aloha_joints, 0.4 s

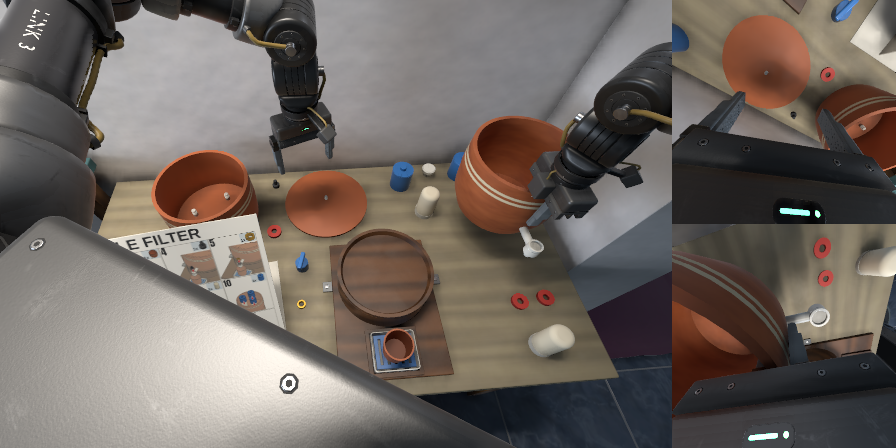R joints 97 15 -114 78 -69 10 34, 599 -161 194, 1 0 -100, -87 -49 -1, 13. L joints 104 35 -126 97 -61 8 21, 541 310 190, 0 0 -100, -77 64 0, 102. Torso joints 735. Base. Head 26 57. Camera 116 30 716, 48 23 -84, 43 -90 0
[1.822, 0.613, -2.200, 1.696, -1.071, 0.142, 0.363, 0.93, 1.693, 0.260, -1.984, 1.361, -1.210, 0.178, 0.600, 0.12, 0.735, 0.000, 0.000, 0.000, 0.448, 1.000]

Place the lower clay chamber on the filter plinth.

[1.823, 0.618, -2.200, 1.706, -1.070, 0.136, 0.367, 0.93, 1.741, 0.288, -1.890, 1.722, -1.237, 0.063, 0.911, 0.00, 0.735, 0.000, 0.000, 0.000, 0.447, 1.000]
